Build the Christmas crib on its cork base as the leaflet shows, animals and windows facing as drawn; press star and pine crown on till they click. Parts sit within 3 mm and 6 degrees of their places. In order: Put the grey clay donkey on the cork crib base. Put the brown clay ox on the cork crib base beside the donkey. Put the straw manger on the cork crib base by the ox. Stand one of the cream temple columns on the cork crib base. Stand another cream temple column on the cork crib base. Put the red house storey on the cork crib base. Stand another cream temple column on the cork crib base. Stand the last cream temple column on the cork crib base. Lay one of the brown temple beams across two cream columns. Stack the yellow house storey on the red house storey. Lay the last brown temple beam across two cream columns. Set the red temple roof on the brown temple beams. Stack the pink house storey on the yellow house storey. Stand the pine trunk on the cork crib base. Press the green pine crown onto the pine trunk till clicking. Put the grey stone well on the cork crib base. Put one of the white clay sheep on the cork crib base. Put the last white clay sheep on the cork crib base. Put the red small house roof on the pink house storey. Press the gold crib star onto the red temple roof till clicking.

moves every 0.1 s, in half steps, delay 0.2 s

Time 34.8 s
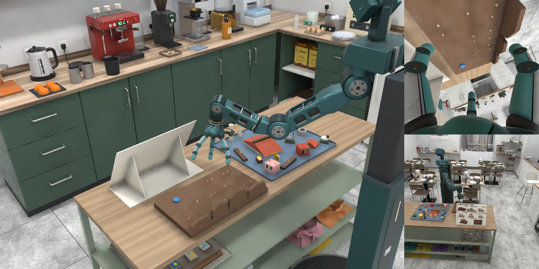C529 R500730614483587453502453412148t500416653i573542653m427542653e571693615

hold
hold
hold
R504502516502500500500
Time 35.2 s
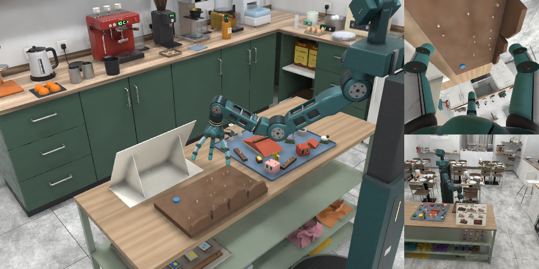C529 R500730614483587453502453412148t500416653i573542653m427542653e571695615

R509502534504502500500
R514502556504504502500
R520502571506504502500t500502500i498499500m502499500
R529502587508504502500t500505502i493496503m507496503
R535504597510506500500t500502500i499499500m501499500
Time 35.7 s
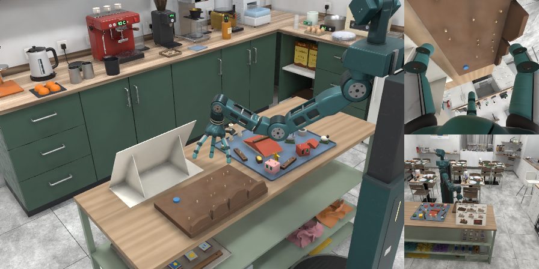C529 R502731620482588455501455411148t500416653i573542653m427542653e572696617

R539504601510506500500t500504499i497498499m503498499
R543504603510506500500t500505499i497498499m503498499
R549504601510506500500t500510499i492495499m508495499
R553504596510506498500t500510500i491495500m509495500
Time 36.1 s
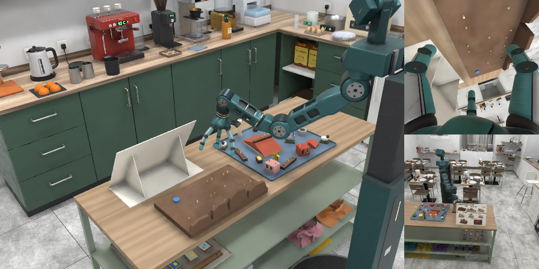C529 R508731640480590462498461408143t500420653i569540653m431540653e576699625

R557502594510506498500t500509500i491495500m509495500
R561504592510506498500t500506500i491495500m509495500
R567506588510506496500t500505500i491495500m509495500
R571506586508506496500t500505500i491495500m509495500
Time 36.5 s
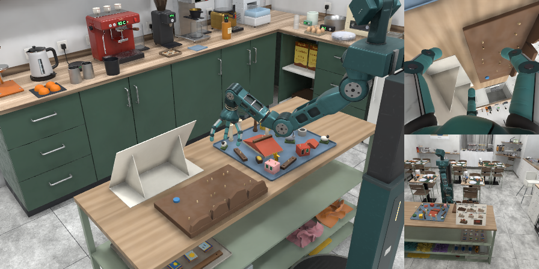C529 R519732661479593469494467406121t500431652i559534653m441534653e582701634

R572504582508504496500t500507500i490495500m510495500
R576506580508504496500t500508500i490494500m510494500
R580506576508506494500t500508500i490494500m510494500
R584506572508506494500t500508500i490494500m510494500
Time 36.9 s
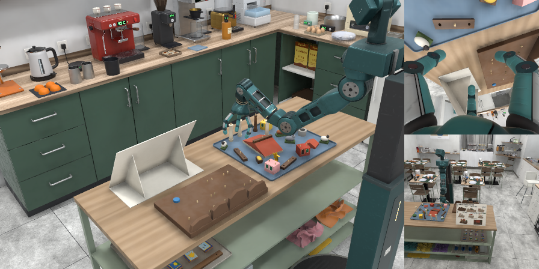C529 R534733679481595475490473404100t500438652i549528653m451528653e590704641

R586508565508506494500t500508500i490494500m510494500
R590510563508504494500t500508500i489494500m511494500
R592510559506504494500t500511500i490494500m510494500
R596510555506506492500t500512500i495497500m505497500
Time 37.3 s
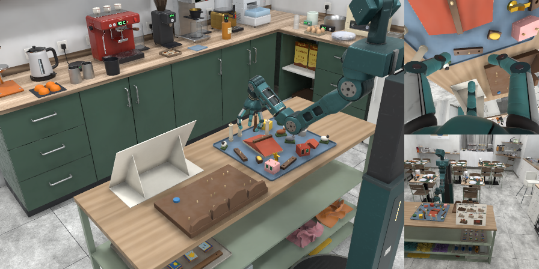C529 R552735694483597481485478404075t500448652i537521653m463521653e598706646

R597512549506506492500t500512500i496498500m504498500
R599514545504504492500t500509500i498499499m502499499
R601518539504504492500t500507498i488493496m512493496
R601518535504506492500t500502500i499499500m501499500
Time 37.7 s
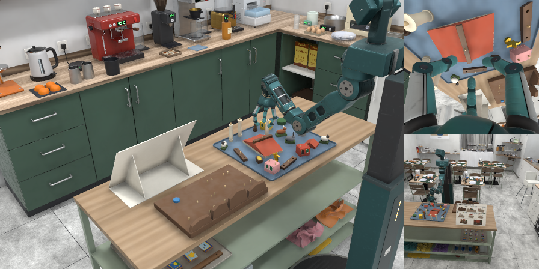C529 R572737706488598485480483403053t500462653i529516653m471516653e608709650

R601522527502506492500t500504499i497498499m503498499
R597526523502504492500t500512497i490494496m510494496
R582530516502504492500t500502501i503502501m497502501
R566532512
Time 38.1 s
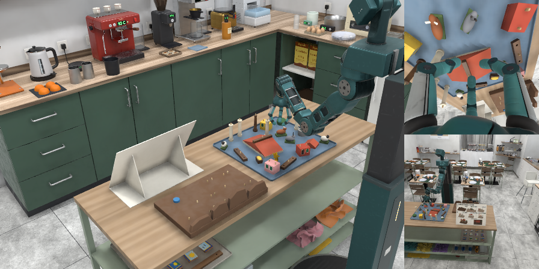C529 R593741714492599487476486404041t500468652i523514652m476514652e617712651

R546534507500502496500t500494502
R526532503
R510520500
hold
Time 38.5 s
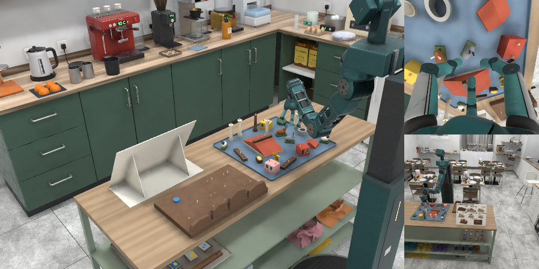C529 R608747716496599488473487404042t500470653i525514652m475514652e624715649

hold
hold
R488510500502500498500t500501499i498499499m502499499
R480522499502498498500t500505499i493496498m507496498
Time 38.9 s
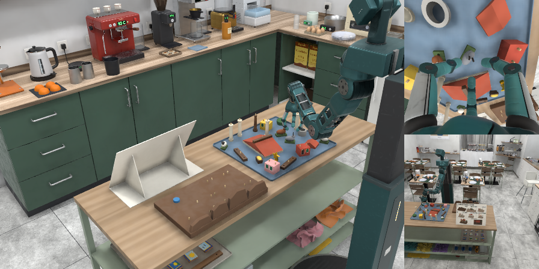C529 R609750716496599488473487404045t500469652i526515653m474515653e625716648

R482538499t500501500i498499500m502499500
R492548498t500503500i496497499m504497499
R500548500t500499501i503502501m497502501
R502542500
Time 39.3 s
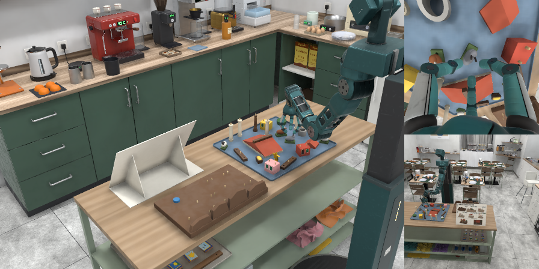C529 R606756716498599489474488404037t500472652i523513652m477513652e624717647

R502530500
R500522500t500499500
R500516500
R500514500
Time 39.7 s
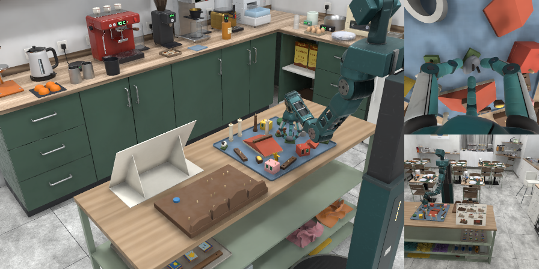C529 R606763716497599488474488404041t500471652i525514652m475514652e625718645

R500508500
hold
hold
Rt500505500i496498500m504498500
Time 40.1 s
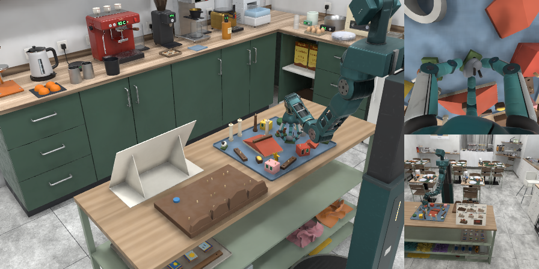C529 R606766716497599489474488404042t500471652i525514652m475514652e625718645

Rt500510500
Rt500505500i496498500m504498500
Rt500505500i496498500m504498500
Rt500499500i500500499m504498500
Rt500502499i498499499m501499499
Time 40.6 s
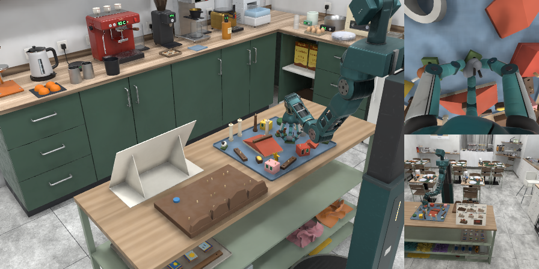C529 R606766716497599489474488404033t500477653i523513653m478513652e625719644

Rt500505498i494496498m505497498
Rt500507497i493496497m505497497
Rt500506498i494496498
hold
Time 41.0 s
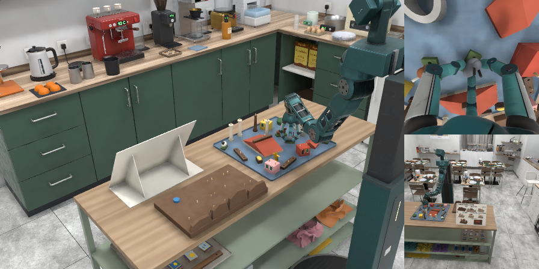C529 R606766716497599489474488404031t500477652i521512652m480512652e625719644

hold
R500482500
R496462498
R484442498500498500500
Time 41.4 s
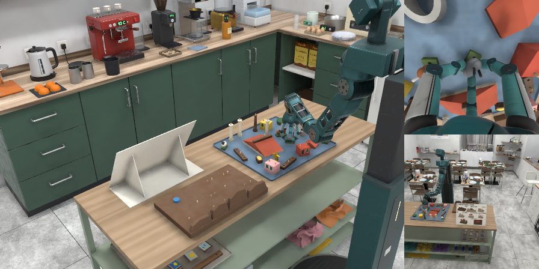C529 R606766716497599489474488404030t500478652i521512652m480512652e625719644

R468432495500494500500
R440432488500490500500
R415442478500486500500
R399456471500484498500
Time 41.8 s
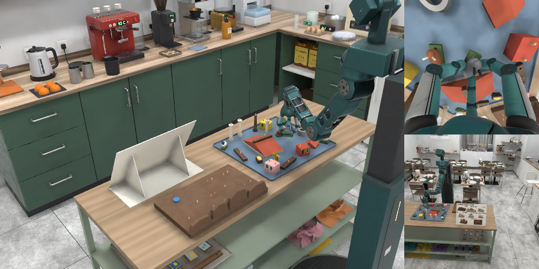C529 R602753715497599489477489403030t500478652i521512652m480512652e623717646

R395468465500484498500
R395476459498484500500
R397480455500484500500
R398486447500482500500
